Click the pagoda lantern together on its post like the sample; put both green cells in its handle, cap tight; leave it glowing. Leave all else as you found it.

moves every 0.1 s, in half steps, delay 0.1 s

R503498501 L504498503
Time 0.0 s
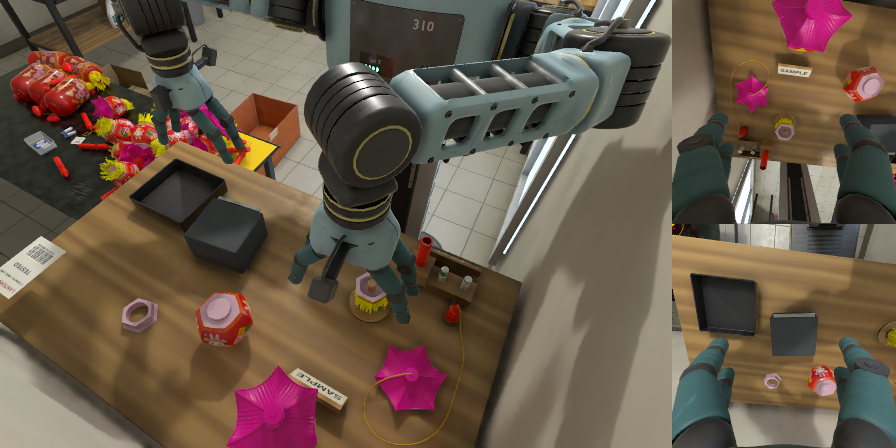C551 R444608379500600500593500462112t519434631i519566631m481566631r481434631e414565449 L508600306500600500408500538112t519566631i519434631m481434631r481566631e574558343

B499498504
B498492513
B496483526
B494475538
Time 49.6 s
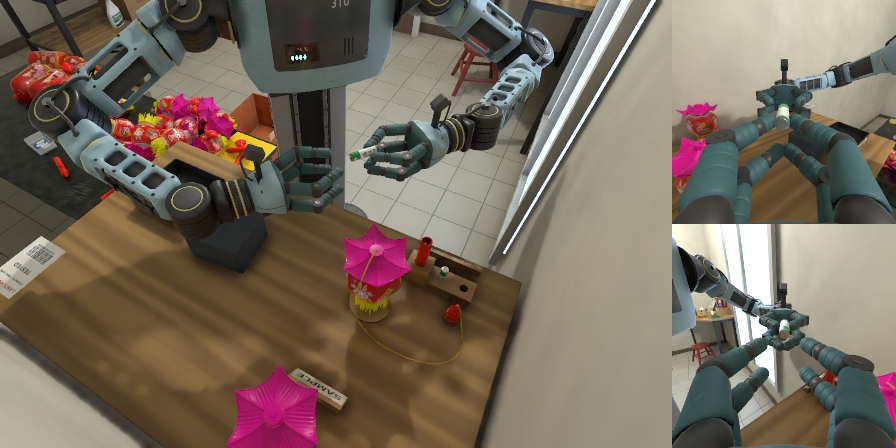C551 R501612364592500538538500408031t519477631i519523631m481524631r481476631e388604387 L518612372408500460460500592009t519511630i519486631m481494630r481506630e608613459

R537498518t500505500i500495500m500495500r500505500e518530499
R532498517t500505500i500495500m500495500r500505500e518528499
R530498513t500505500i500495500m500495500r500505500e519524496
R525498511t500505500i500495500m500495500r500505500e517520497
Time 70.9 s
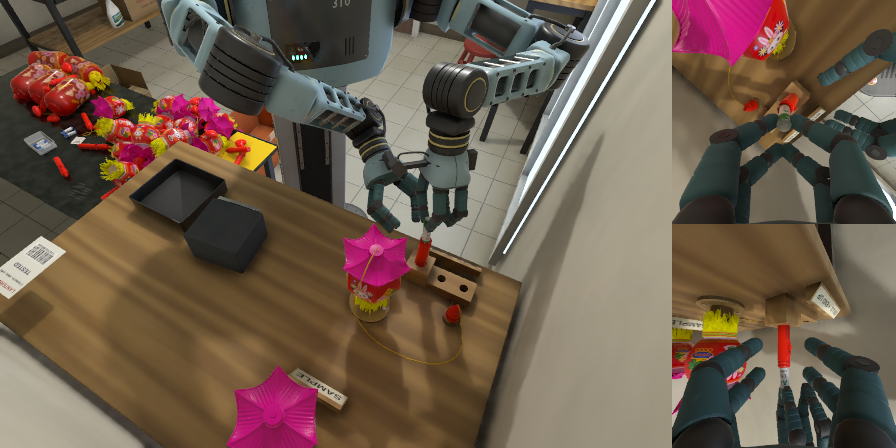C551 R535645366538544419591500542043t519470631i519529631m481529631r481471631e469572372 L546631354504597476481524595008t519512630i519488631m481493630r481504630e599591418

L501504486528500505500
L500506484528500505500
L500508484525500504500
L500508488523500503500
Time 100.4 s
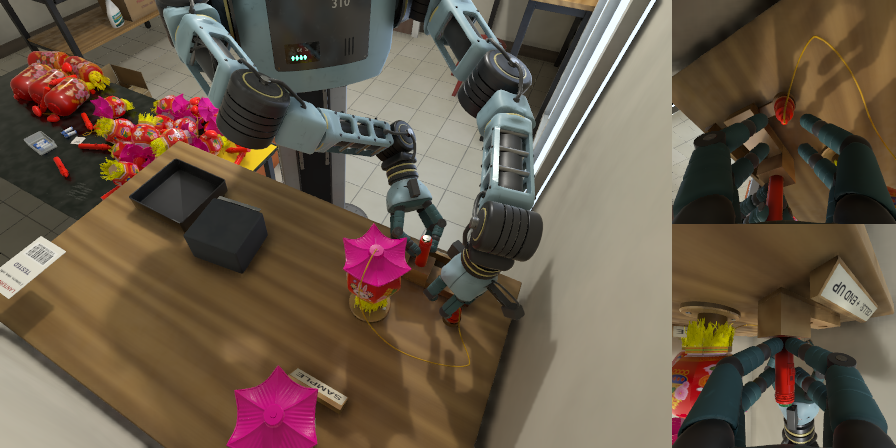C551 R542651352520545413597500523002t519492631i519509630m481515630r481486630e471588373 L553656329493599510416500446033t519525631i519476631m481476631r481524631e569595399

L499520503
L499512503t500500499
hold
hold
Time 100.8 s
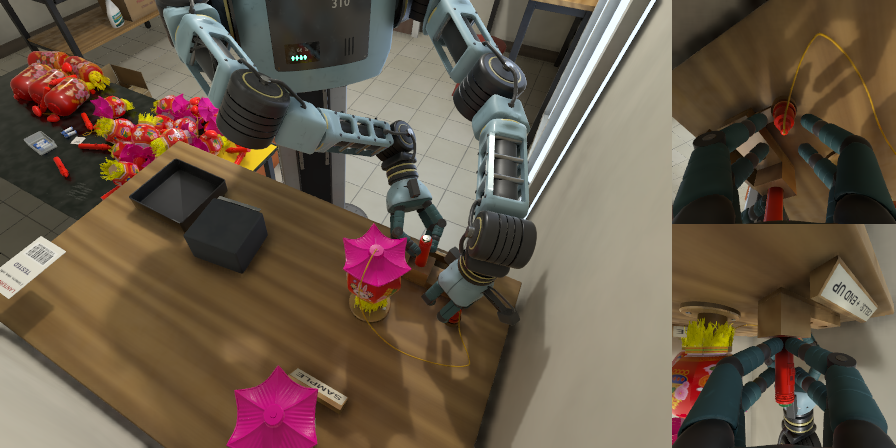C551 R542651352520545413597500523002t519492631i519509630m481515630r481486630e471588373 L553659329493599510416500446034t519525631i519475631m481475631r481525631e568596399

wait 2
Lt500496500i500505500m500505500r500495500
hold
Lt500496500m500506500r500495500
Lt500496500i500505500m500506500r500495500
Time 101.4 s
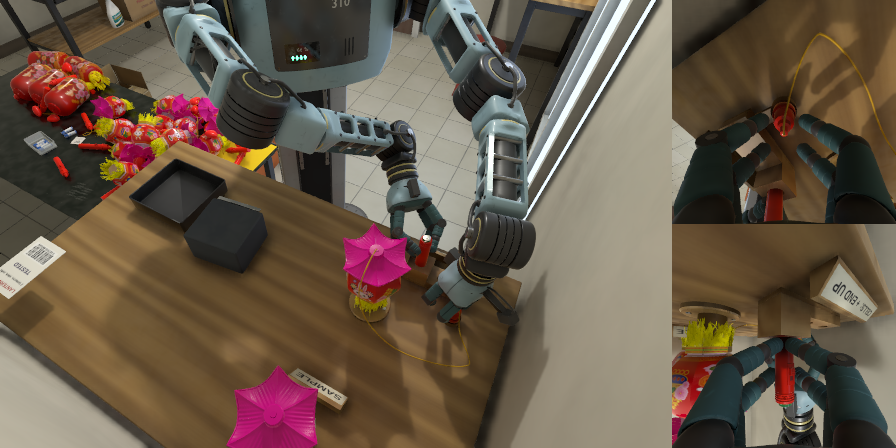C551 R542651352520545413597500523002t519492631i519509630m481515630r481486630e471588373 L553659329494599510416500446026t519521631i519479631m481479631r481521631e568596399

Lt500496500i500504500m500506500r500495500
Lt500496500i500504500m500506500r500495500
Lt500496500i500505500m500506500r500495500
Lt500501500i500499500m500506500r500495500
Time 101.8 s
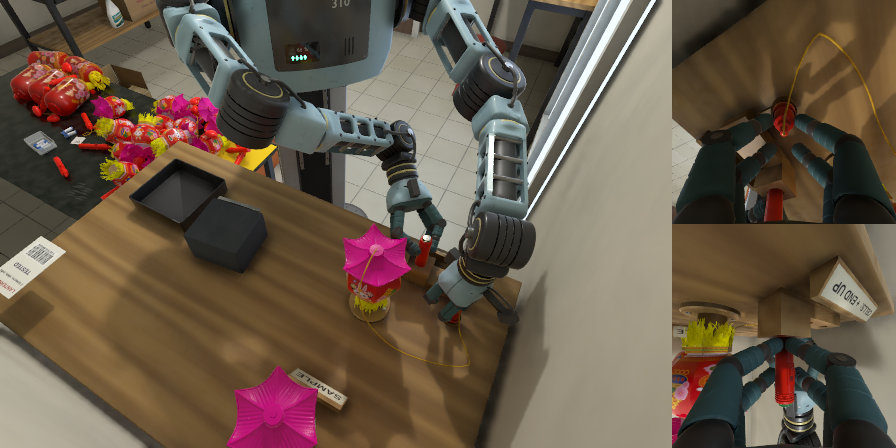C551 R542651352520545413597500523002t519492631i519509630m481515630r481486630e471588373 L553659329494599510416500446019t519517631i519482631m481486631r481515631e568596399

Li500499500m500506500r500495500
Lm500506500r500495500
Lm500506500r500495500
Lr500495500
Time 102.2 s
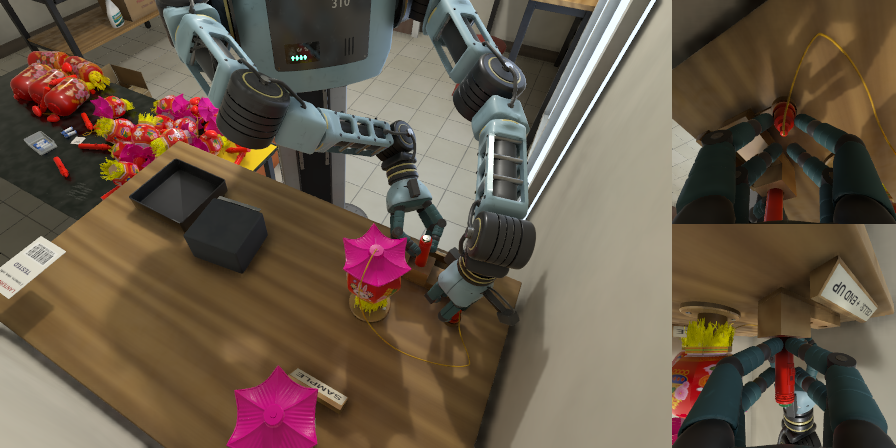C551 R542651352520545413597500523002t519492631i519509630m481515630r481486630e471588373 L553659329494599510416500446021t519519631i519481631m481492631r481510631e568596399

Lr500495500
Lt500487495i500521491m500520488r500481489
Lt500496500i500505499m500502499r500496499
Lt500496499i500508498m500510496r500491496
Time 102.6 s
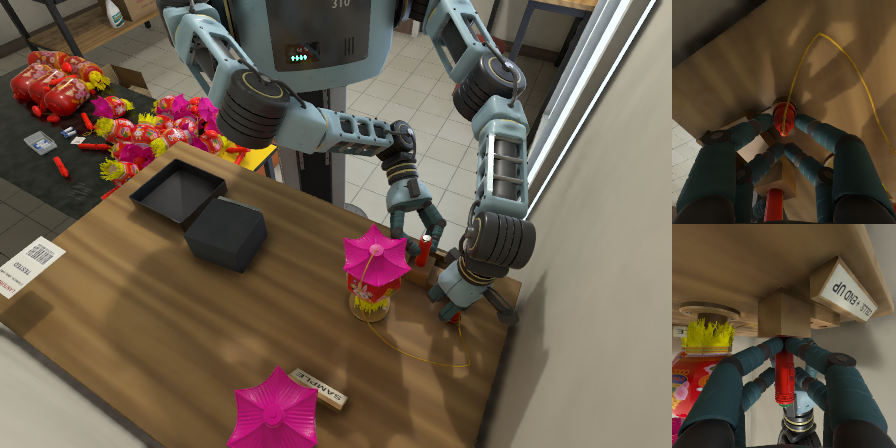C551 R542651352520545413597500523002t519492631i519509630m481515630r481486630e471588373 L553659329494599510416500446016t519517630i519484630m481495631r481506631e568596399

Lt500483492i500527486m500528481r500472482
Lt500471482i500543469m500542462r500458463
Lt500468479i500546462m500545454r500455455
Lt500470481m500544455r500456456
